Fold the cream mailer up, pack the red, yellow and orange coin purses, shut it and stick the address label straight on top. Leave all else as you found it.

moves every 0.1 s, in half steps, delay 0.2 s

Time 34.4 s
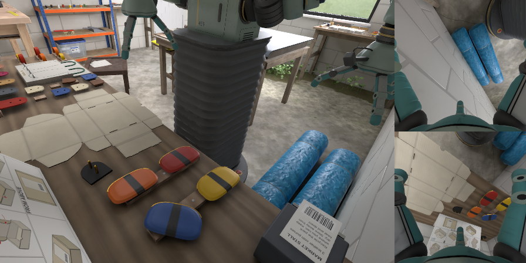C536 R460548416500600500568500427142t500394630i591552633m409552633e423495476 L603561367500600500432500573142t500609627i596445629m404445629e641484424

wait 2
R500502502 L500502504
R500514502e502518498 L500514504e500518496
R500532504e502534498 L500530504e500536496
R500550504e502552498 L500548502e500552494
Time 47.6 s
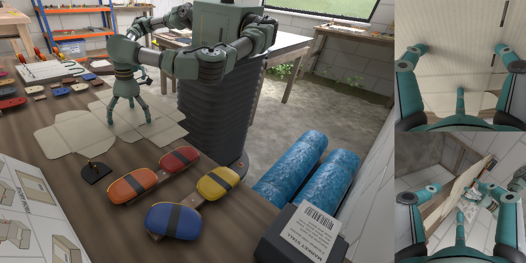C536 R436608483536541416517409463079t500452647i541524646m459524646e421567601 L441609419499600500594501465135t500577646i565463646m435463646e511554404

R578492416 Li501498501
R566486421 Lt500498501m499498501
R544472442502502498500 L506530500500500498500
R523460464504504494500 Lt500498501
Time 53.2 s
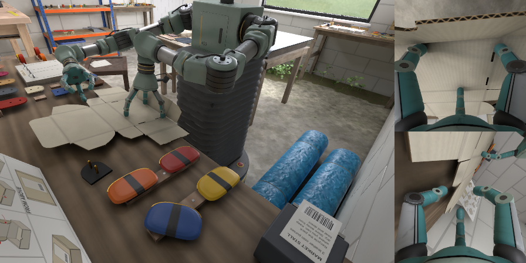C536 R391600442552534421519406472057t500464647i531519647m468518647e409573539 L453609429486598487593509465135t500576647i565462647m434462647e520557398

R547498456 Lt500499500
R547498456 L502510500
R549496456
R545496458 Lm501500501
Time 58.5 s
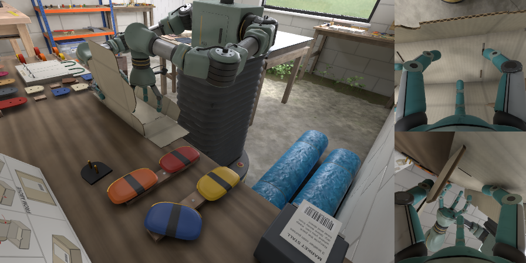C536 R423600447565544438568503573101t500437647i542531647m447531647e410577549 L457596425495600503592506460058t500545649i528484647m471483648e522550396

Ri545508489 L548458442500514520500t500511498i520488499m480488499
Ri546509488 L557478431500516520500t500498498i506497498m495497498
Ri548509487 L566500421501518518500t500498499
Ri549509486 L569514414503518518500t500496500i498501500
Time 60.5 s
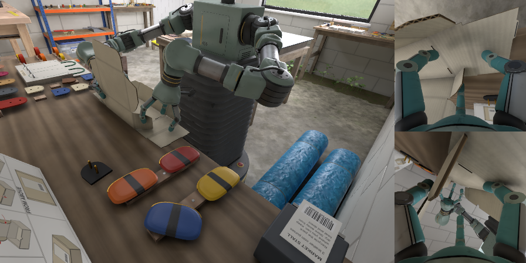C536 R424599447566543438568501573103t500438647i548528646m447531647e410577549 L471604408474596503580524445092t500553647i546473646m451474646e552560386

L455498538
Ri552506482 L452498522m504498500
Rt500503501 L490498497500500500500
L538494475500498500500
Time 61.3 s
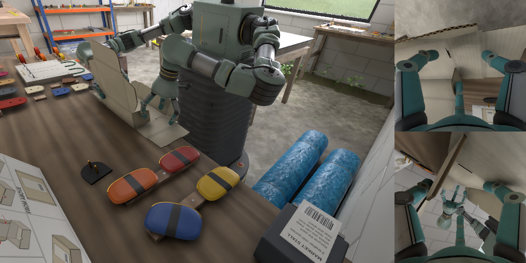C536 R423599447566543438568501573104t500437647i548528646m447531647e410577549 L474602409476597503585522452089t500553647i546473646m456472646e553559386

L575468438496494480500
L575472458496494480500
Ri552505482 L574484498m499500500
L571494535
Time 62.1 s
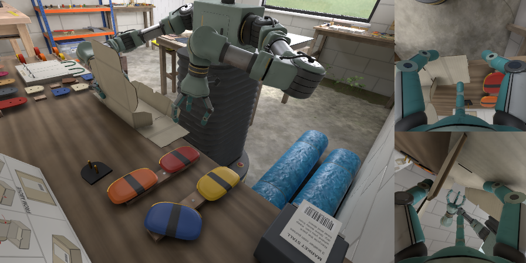C536 R424599447565543438568501573104t500437647i548528646m447531647e410577549 L498598406488599499590511457090t500553647i546473646m454473646e570552383

L449522540
L445518516500502500500
L445510488500504500500
L446506472500506500500
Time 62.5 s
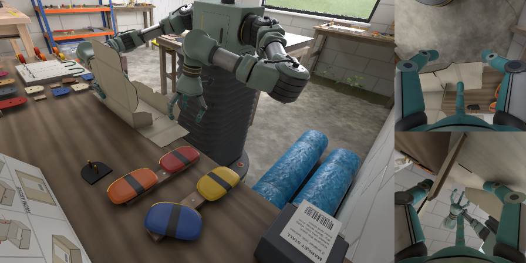C536 R424599447566543438568501573104t500438647i548528646m447531647e410577549 L491602412489599499590510456090t500553647i546473646m454473646e560555384

Ri552505482 L447502464498514500500
Ri552505482 L445500466496522500500
Ri552505481 L444498474494530502500
L443498484492532505500i498499500
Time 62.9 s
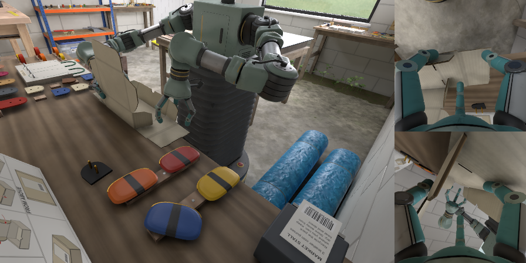C536 R424599447566543438568501573104t500438647i548528646m447531647e410577549 L481603407489599499586509449091t500553647i548474646m454473646e553554385

L444498498491534507500
L445498514489530509500i497498500
L450498528491522509500i497498500
L457498536494512506500i497497501
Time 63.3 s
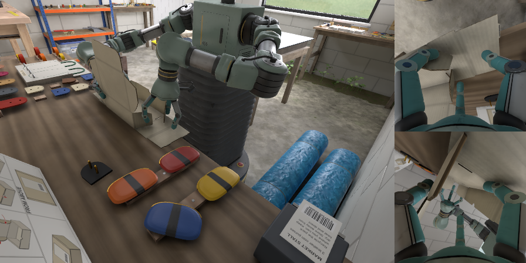C536 R424599447566543438568501573104t500438647i548528646m447531647e410577549 L470602406485599496572509431090t500553647i547476646m454474646e546553386

L461500541i498496501
Ri552504481 L465500543i499495500
L477500534m499497500
Rt500504501 L487498519i501497500
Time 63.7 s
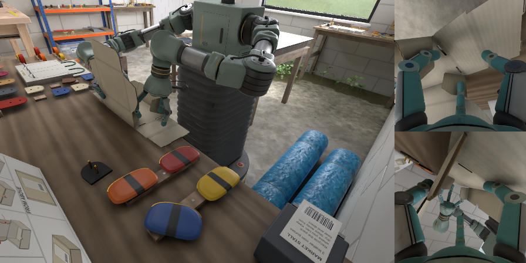C536 R424599447566543438568501573104t500437647i548528646m447531647e410577549 L464603412482598496569509428088t500553647i544474647m455475647e539553388

Ri553504481 Li502497500m498497500
Li502498500
Li502499500
Rt500505500 Li502500500m498498500
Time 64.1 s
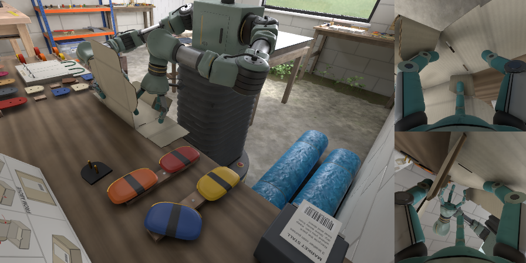C536 R424599447566543438568501573104t500437647i548528646m447531647e410577549 L463602414482598496569509428090t500553647i544472647m454473647e537553389

Li503500500
hold
hold
L498500500i502500499
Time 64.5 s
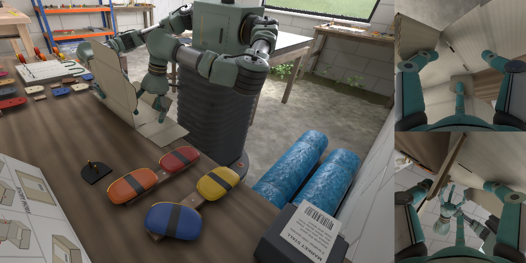C536 R424599447566543438568501573104t500437647i548528646m447531647e410577549 L463602414482598496569509428091t500553647i546472647m454473647e537553389

L496500500m498499500
Li501501500
Rt500506501 Lm498500500
L498500502
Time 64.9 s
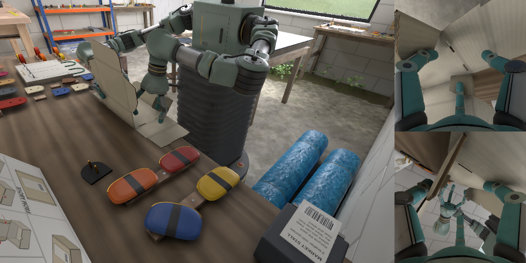C536 R424599447566543438568501573104t500437647i548528646m447531647e410577549 L462602414482598496569509428092t500553647i547473646m453473647e537554389

hold
hold
Rt500505500 L518500478
L537500457i499500499
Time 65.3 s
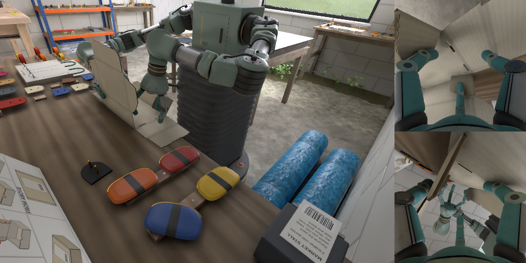C536 R424599447566543438569501573104t500438647i548528646m447531647e410577549 L462602414482598496569509428091t500553647i547473647m453473647e536554389

L552498442502500502500m500500499
Ri553503481 L552492446504500504500
L549482462511500511500
L545472480516500519500i500500501
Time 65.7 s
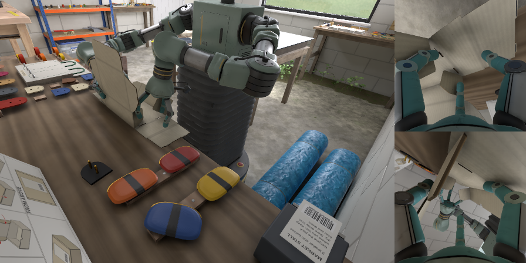C536 R424599447566543438568501573104t500438647i548528646m447531647e410577549 L470602406481598497569511428091t500553647i546474646m453473646e547554386

L544464495522500526500m500500501
L542460501522500528500
L542458503524500530500
L540460503522500528500
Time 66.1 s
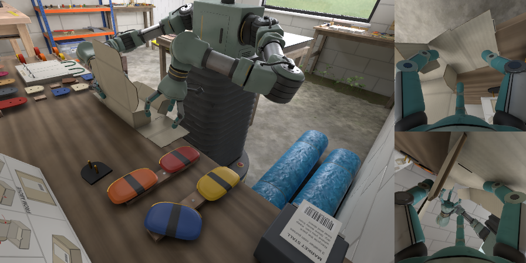C536 R424599447566543438568501573103t500438647i548528646m447531647e410577549 L478596403467594508566529431091t500553647i546473647m453473647e563557384

Rt500504500 L526472502518500519500
L512486501
hold
hold
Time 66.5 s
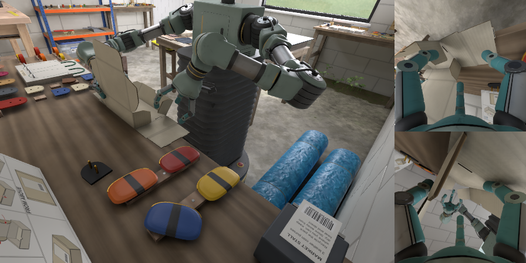C536 R424599447565543438568501573104t500438647i549528646m447531647e410577549 L483591404455588518561544435091t500553647i546474647m453473647e575560384

hold
L525506512507500515500
Rt500503501 L552514522514500529500
L574520528519502539500
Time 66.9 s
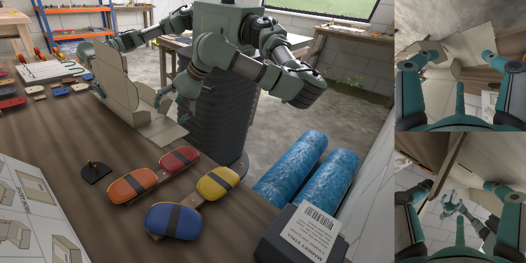C536 R424599447566543438568500573103t500438647i548528646m447531647e410577549 L485592405451585520559549436091t500553647i546474647m453473647e577560385

L579520530519502541500
L575528530519502539500
L570542529517502535500e632470552
Rt500504500 L562566523512500527500e602468546
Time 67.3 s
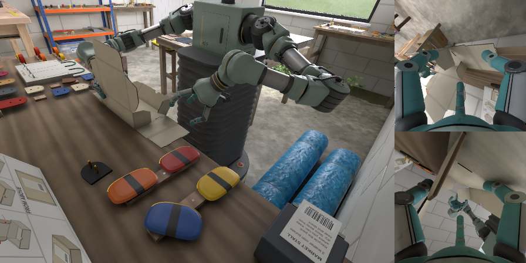C536 R424599447565543438568501573104t500437647i549528646m447531647e410577549 L499596411433568529544569442091t500553647i546474647m453473647e604564393

L556592518506500520500
L541612513503500512500
L525624506500500506500
Ri553504481 L508624499
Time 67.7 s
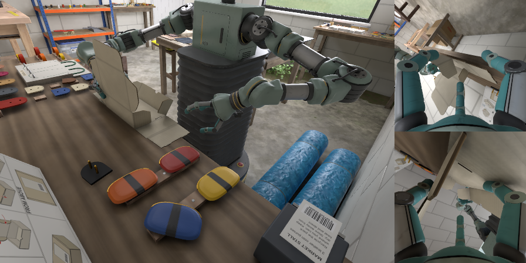C536 R424599447566543438568501573104t500438647i549528646m447531647e410577548 L508612414425558532535576445091t500553647i546474647m453473647e619561400

L493614492
Rt500503500 L476580480
L461544467
L453506460
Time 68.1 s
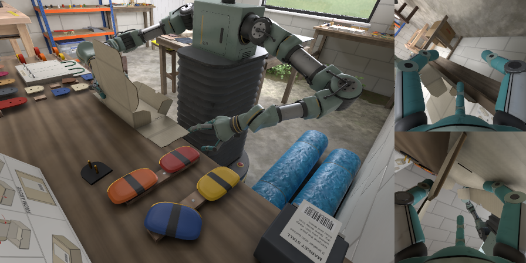C536 R424599447566543438568501573104t500438647i549528646m447531647e410577548 L506631411425558532535576445091t500553647i546474647m453473647e617572403

Ri552505481 L457480463
L470448476
L483424491
L486408505496498504500
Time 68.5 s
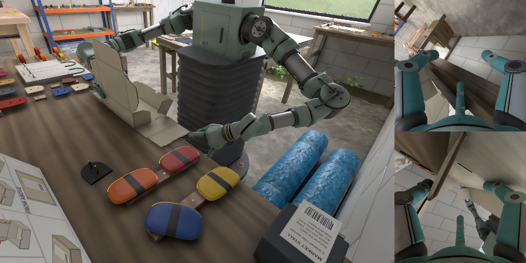C536 R424599447566543438568500573104t500437647i549528646m447531647e410577548 L500628406425558532535576445091t500553647i546474647m453473647e611576400

L481404514491500509500
L472408522483502513500m500500499
L462416529477506518500
L455430536472510522500m500500499
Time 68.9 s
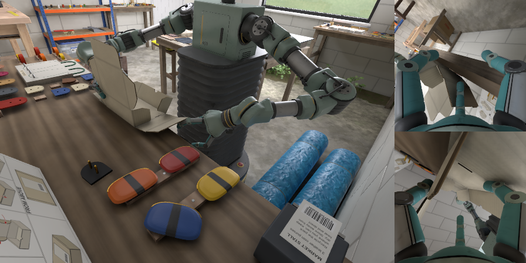C536 R424599447566543438568501573104t500437646i549528646m447531647e410577549 L497612407423556529532574441090t500553647i546474647m454474647e611570398

L451442536468514527500m500499500
Rt500504501 L445456538468514527500m500498500
Rt500505501 L441468541470510526500
L438482549478506526500m500497500
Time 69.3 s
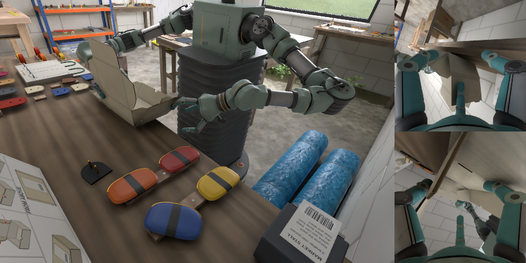C536 R424599447566543438568501573105t500436647i549528646m447531647e410577549 L487600414416548525515564425090t500553647i546474647m454475646e608571397

L440490553484500523500t500497500i497501500m502499500
L445494546486498523500t500496500i495502500m506502500
L454492534484498523500t500492500i490505499m511505500e465556517
L463490515478500524500t500488499i486508498m516508498
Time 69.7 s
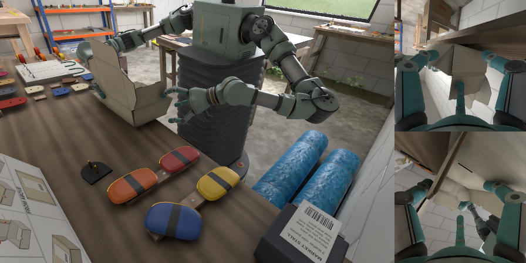C536 R424599447566543438569501573104t500437647i549528646m447531647e410577549 L478598421410539521506558419086t500551647i544474647m456476646e599583398

Rt500505501 L470488504473504520500i489506498m512505499
Rt500505500 L474488500473504510500t500492499i490506499m511503499
L478490498476506496500t500501501i502498501m497494502
L480494502478506478500t500503501i504497502m494492503
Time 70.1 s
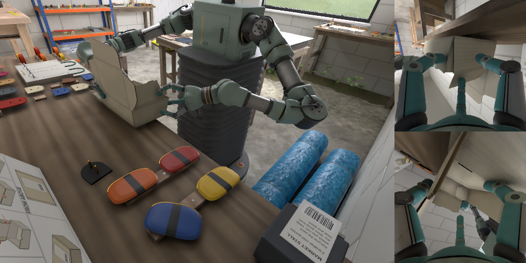C536 R424599447565543438569501573104t500437647i549528646m447531647e410577548 L473596422406530517498546411059t500539646i533481645m468485644e596588400

Ri551505482 L480496504479506464500i505496502m492491503
L480496506481504457500m495492502
Rt500506501 L482496505480504455500
L484498505482504453500e411440459
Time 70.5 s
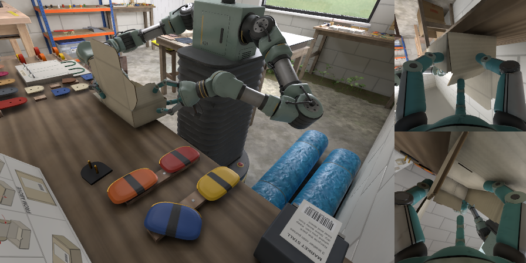C536 R424599447566543438568501573104t500437647i549528646m447531647e410577548 L470595422413547515502534406071t500542647i539478647m461478647e586583394

L486498505482506453500i499500500m501498500
L488500503482506453500i498500500m502499500
Rt500506500i551505482 L490500503482506453500i497501499m503500500
L492502501484504453500
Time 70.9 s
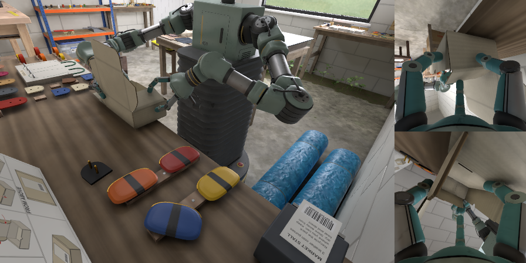C536 R424599447566543438568500573104t500438647i549528646m447531647e410577548 L468595423429569512507523403073t500542647i539477647m460476647e571573388

L492504499484504453500i497502499m503501500
Rt500505500 L492506499486504453500i497502499m503502500
L492506499486504453500
Rt500504500 L494508498488506453500i498503500m502504500
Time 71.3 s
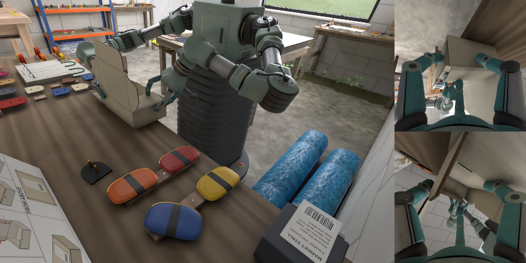C536 R424599447566544439568501573104t500438647i549528646m447531647e410577548 L467597423454589506509511401070t500542647i537477646m463476647e555562386

Ri551506482 L496508496490506453500
L500512494494506452500m501504499
L499514492496506454500m501504499
Rt500503500 L503518488495512458500
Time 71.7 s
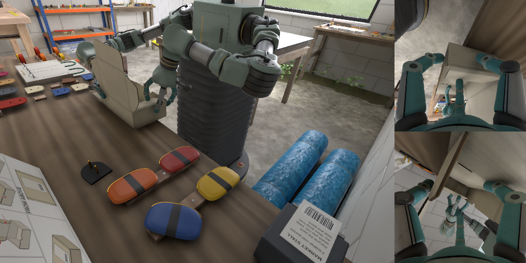C536 R424599447566543439568501573104t500438647i549528646m447531647e410577548 L467598423478598502507504400069t500542647i536478647m463477647e540551387

L503522486491518465500i499502500
L505524484488528475500m501503500
L503528482488536481500i501500500
Rt500503500 L500526480491542487500i501499500
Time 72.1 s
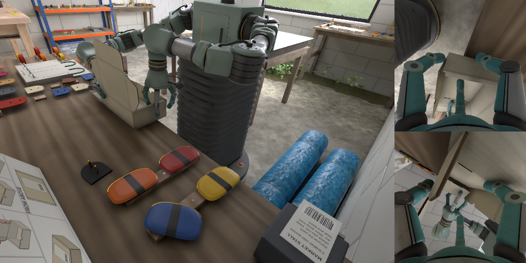C536 R424599447566543439568501573104t500438647i549528646m447531647e410577548 L468602420501600499497499400067t500542647i535480647m463480646e531545391

L498524480493542489500m501500500
L497514488495530492500i501499500
Rt500503500 L500508494m501500501
Lm501500501
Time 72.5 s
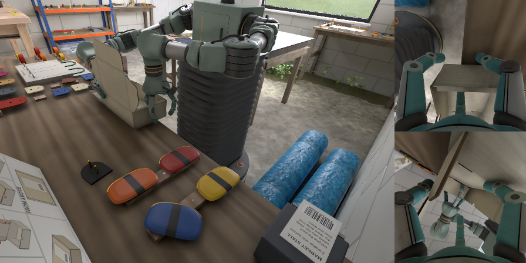C536 R424599447566543439568501573104t500438647i549528646m447531647e410577548 L469606417507600493473496404067t500542647i536480647m463480646e528543392

L500500500m501499501
Rt500503500 Lm502499500
L500500500
L509496491
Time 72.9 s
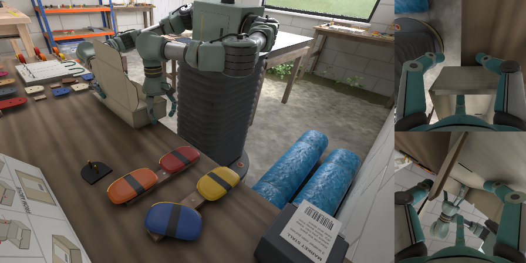C536 R424599447566543439568501573104t500438647i549528646m447531647e410577548 L469606416507599493471495404068t500542647i537479647m463479647e528543392

Rt500503500 L519492480
L526490472500498500500
L528488470
L528488470500498500500
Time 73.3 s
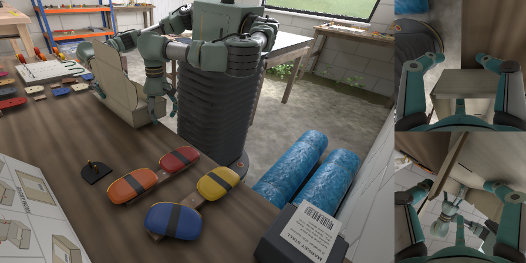C536 R424599447566543438568501573104t500437646i549528646m447531647e410577548 L471605414507599493472495404069t500542647i537479647m462478647e531542390

L526488472500498500500m505502499
L521492480m511505499
Rt500503501 Lm518509498
L507496491m524512498
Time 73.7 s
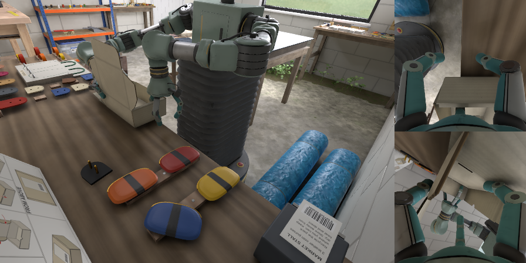C536 R424599447566543438568501573104t500437646i549528646m447531647e410577549 L475604410507600493473495404080t500542647i537479647m447470647e536541388

Lm528514497
Lm531516496
Lm533518495
Lm536519493
Lm538521492
Ri551507482 Lm541522490
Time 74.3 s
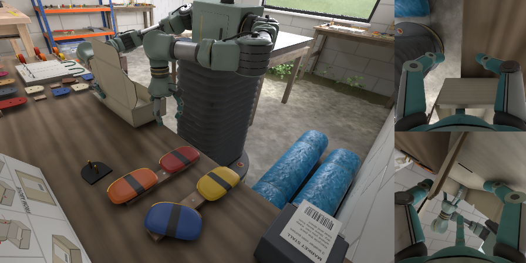C536 R424599447566542438568501573104t500437647i549528646m447531647e410577549 L475604410507599493472495404080t500542647i537479647m448470647e536541388

Lm542523489
Ri551507482 Lm543523487
Lm538520487
Lm534517487
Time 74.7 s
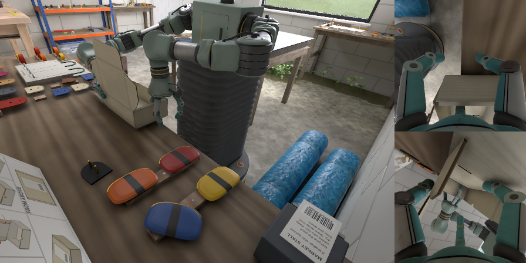C536 R424599446566542438568501573102t500439647i548527646m447531647e410577548 L476604409507599493473495404068t500542647i537479647m463479646e536541388

hold
Rt500500499
Rt500499499i551510482 Lm524512489
Lm522511490
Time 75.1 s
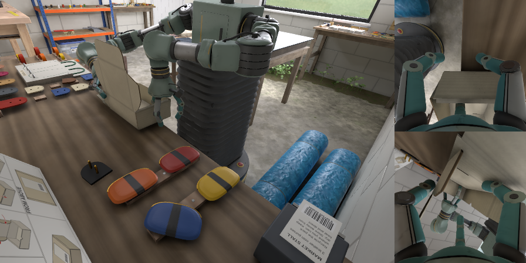C536 R424599447566542438568502573101t500440647i548525646m447531647e410577549 L476604410507599493473495404062t500542647i537479647m471483645e537541388

L502500496m519509492
Ri551512483 L498508500m517508493
L494516504m515507494
L494520506m512506495
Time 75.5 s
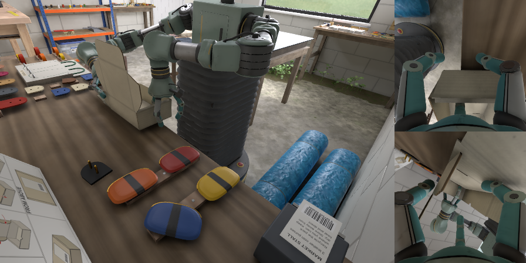C536 R423599447566543438568502573101t500439646i548524646m447531647e410577549 L475605410507599493473495404059t500542647i537479647m475485644e536541388

Ri550514483 L494516506m508504496
Lt500498500i499500500m505503498
L494500504t500507500i506496500m494496502
Ri549515483 L491492511t500505500i503498500m492495503
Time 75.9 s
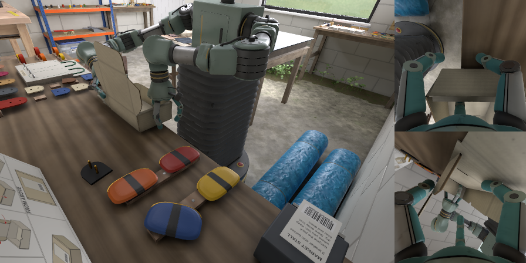C536 R423599446565543438568503573102t500438646i548524646m447531647e410577549 L474608410507599493473495404056t500542647i536479647m479487642e535543389

L485482513502500502500t500506500i505497500m486493503
L483468513502500504500t500510500i509495500m479489502
Ri549516484 L482444505504500504500i509495500m478488501
Rt500502501i548516484 L482416497504500506500m481490500
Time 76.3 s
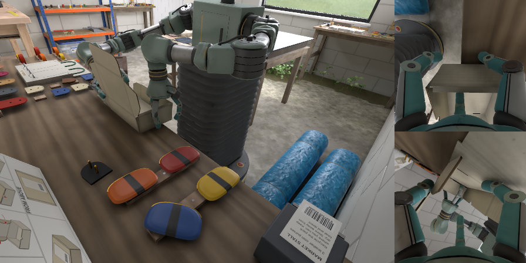C536 R423599446565543438568503573102t500437646i548525646m447531647e410577549 L472604412506600494473496404083t500552647i544475647m461477646e533542389

Ri548516484 L489406485506500506500m487493499
Ri548516484 L498414472507500508500m494498500
Ri548516484 L509448465506500506500m502501501
Rt500504500 L513484465506500506500m505503501
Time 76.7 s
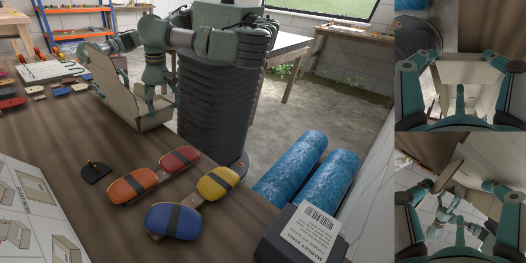C536 R423599446565543438568503573103t500437647i547525646m447531647e410577549 L470589409502600498473498404100t500556647i549472647m446469646e535534389

Ri548517484 L512508475
L507510487
Rt500504500
Rt500504500
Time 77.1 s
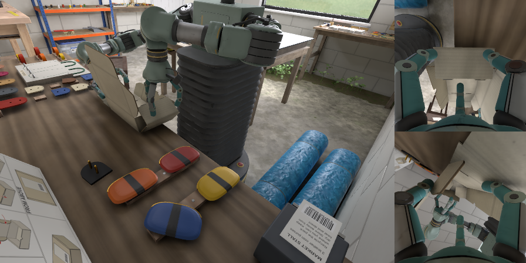C536 R423599446565543438568503573102t500438647i547526646m447531647e410577549 L472589405500600500473500404097t500556647i549472647m451471647e540534387

Ri548517484
Rt500504500
hold
Rt500504500
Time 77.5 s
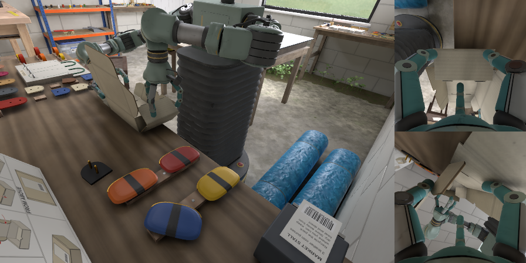C536 R423599446565543438568503573102t500438646i547526646m447531647e410577549 L472589405500600500473500404096t500556647i549472647m451472647e540534387

hold
hold
hold
Ri547517484
Rt500503500i547518484
hold
hold
Rt500502501
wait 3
